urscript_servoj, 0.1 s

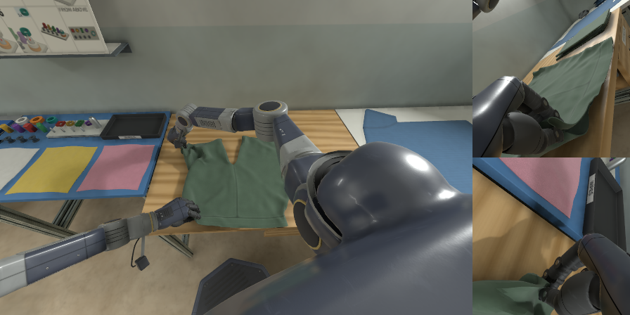R joints 21 76 -97 47 82 -43 -20, 683 -139 172, 7 -23 -97, 71 69 -11, 0, tips 15 39 125, 22 51 126, 7 49 126, -12 47 122, -27 49 109. L joints 31 79 -136 92 26 28 35, 349 -41 165, -4 -50 -87, 6 86 -50, 0, tips 15 -40 126, 23 -53 126, 5 -51 127, -12 -47 121, -28 -49 109. Torso joints 574. Base. Head -34 52. Camera 97 -43 769, 51 -35 -79, -56 -83 0
servoj([0.3622, 1.3263, -1.6916, 0.8162, 1.4365, -0.7444, -0.3528]) # right
rq_move(255) # right
set_thumb([0.015, 0.039, 0.125]) # right
set_index([0.022, 0.051, 0.126]) # right
set_middle([0.007, 0.049, 0.126]) # right
set_ring([-0.012, 0.047, 0.122]) # right
set_little([-0.027, 0.049, 0.109]) # right
servoj([0.5380, 1.3834, -2.3660, 1.6046, 0.4540, 0.4809, 0.6084]) # left
rq_move(255) # left
set_thumb([0.015, -0.040, 0.126]) # left
set_index([0.023, -0.053, 0.126]) # left
set_middle([0.005, -0.051, 0.127]) # left
set_ring([-0.012, -0.047, 0.121]) # left
set_little([-0.028, -0.049, 0.109]) # left
set_torso([0.574])
set_base([0.000, 0.000, 0.0000])
set_head([-0.5999, 0.9002])

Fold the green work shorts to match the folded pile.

servoj([0.3410, 1.3497, -1.6889, 0.7949, 1.4346, -0.7425, -0.2520]) # right
set_thumb([0.020, 0.075, 0.106]) # right
set_index([0.019, 0.029, 0.115]) # right
set_middle([0.005, 0.040, 0.120]) # right
servoj([0.5441, 1.4069, -2.3634, 1.6218, 0.4565, 0.4835, 0.6187]) # left
rq_move(254) # left
set_thumb([0.020, -0.079, 0.105]) # left
set_index([0.019, -0.032, 0.116]) # left
set_middle([0.005, -0.037, 0.120]) # left
